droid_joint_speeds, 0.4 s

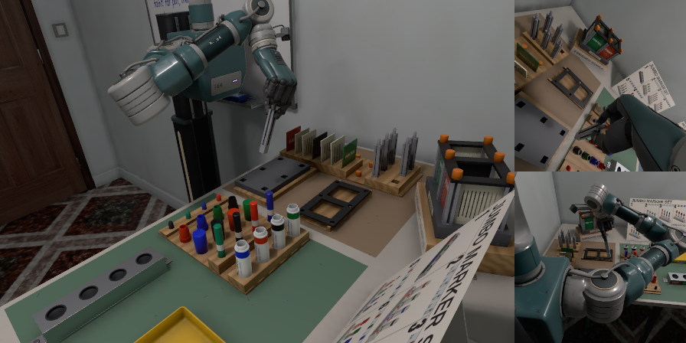R joints 86 46 -62 123 70 -116 60, 456 -152 238, -19 -24 -95, 98 -3 -19, 4, tips 16 34 124, 16 60 125, 7 44 64, -10 43 56, -22 42 52. Torso joints 650. Base. Camera 978 -740 490, -63 62 -46, 73 68 -8

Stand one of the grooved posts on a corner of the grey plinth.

[0.10, 0.22, -0.77, 0.16, -0.20, 0.59, 0.23, 1.00, 0.000, 0.000, 0.000, 0.000, 0.000, 0.000, 0.000, 0.000, 0.000, 0.000, 0.000, 0.000, 0.000, 0.000, 0.000, 0.002, 0.000, 0.000, 0.000]
